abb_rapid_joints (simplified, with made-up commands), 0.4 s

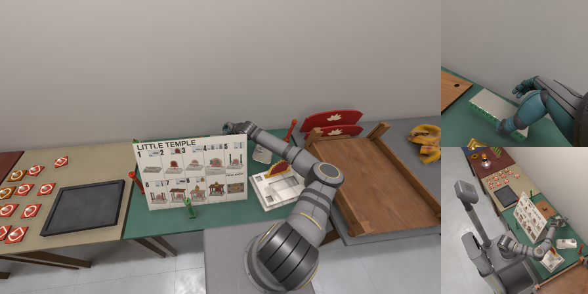R joints 55 97 85 93 -120 41 62, 627 55 51, 13 39 -91, 99 -9 10, 62, tips 13 2 105, 18 76 105, 4 76 105. Torso joints 512. Base. Camera 15 149 718, 62 -7 -78, -12 -99 0
MoveAbsJ [54.6,97.4,84.7,93.3,-119.7,40.6,62.4], v10, fine, tool0;
g_MoveTo 61.8;
Set_thumb [12.8,1.6,104.7];
Set_index [18.0,75.9,105.4];
Set_middle [3.6,76.2,105.2];
Set_torso [511.8];
Set_base [0.0,0.0,0.0];

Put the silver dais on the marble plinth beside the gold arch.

MoveAbsJ [54.5,99.6,82.6,92.1,-122.6,38.3,63.8], v60, fine, tool0;
g_MoveTo 49.0;
Set_thumb [12.8,6.9,104.7];
Set_index [18.0,67.9,105.4];
Set_middle [3.6,68.2,105.3];
Set_base [-0.1,0.1,0.0];
